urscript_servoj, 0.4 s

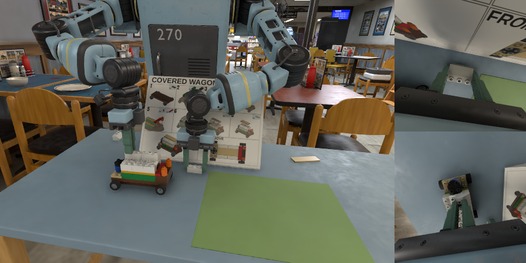R joints 82 24 -91 88 -111 78 -22, 468 -96 108, 1 1 -100, -100 5 -1, 9. L joints 70 23 -95 92 -124 74 69, 388 82 17, 1 0 -100, 10 100 0, 47. Torso joints 486. Base. Camera 1044 137 401, -92 -7 -37, -9 100 2
servoj([1.4244, 0.4213, -1.5829, 1.5284, -1.9399, 1.3669, -0.3789]) # right
rq_move(235) # right
servoj([1.2271, 0.4060, -1.6592, 1.6014, -2.1593, 1.2843, 1.2097]) # left
rq_move(147) # left
set_torso([0.486])
set_base([0.000, 0.000, 0.0000])

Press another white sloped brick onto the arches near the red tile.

servoj([1.4149, 0.4194, -1.5927, 1.5094, -1.9480, 1.3556, -0.3892]) # right
rq_move(255) # right
servoj([1.2370, 0.4057, -1.6547, 1.6025, -2.1558, 1.2901, 1.2075]) # left
rq_move(172) # left
set_torso([0.484])
set_base([0.000, 0.000, 0.0002])
